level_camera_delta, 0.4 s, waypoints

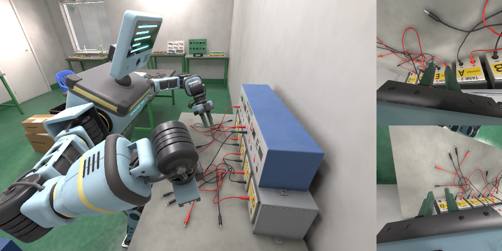R -12 378 304, 8 94 33, -25 -30 92, 28. L 102 482 825, 32 86 -41, 78 1 62, 28. Base. Camera 1444, -1 51 86, 100 3 0

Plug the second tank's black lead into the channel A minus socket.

R501500500 L473507499499569499500 B500500500
